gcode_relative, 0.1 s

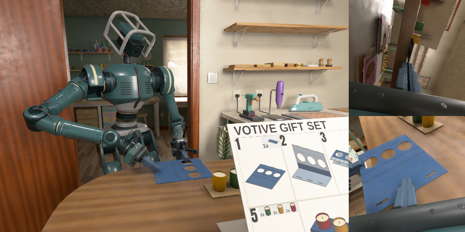R 508 -121 16, 59 58 -56, 71 -71 1, 0. L 484 51 2, 91 -42 0, 0 -1 100, 2. Base. Camera 1169 -511 362, -79 58 -18, 59 81 -1

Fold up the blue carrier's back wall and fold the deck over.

T2 G91 G1 X-0.3 Y0.0 Z0.5 A0.6 B-0.4 C0.0 S0.5
